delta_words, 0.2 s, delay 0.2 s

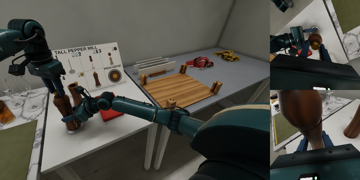R -304 416 363, -90 44 3, 4 0 100, 45. L -300 278 362, 0 100 0, -94 0 34, 34. Base. Camera 510, 0 60 80, 100 0 0

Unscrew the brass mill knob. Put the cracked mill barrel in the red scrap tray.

R right 0 close 10 L right 1 cw 53 B500500500
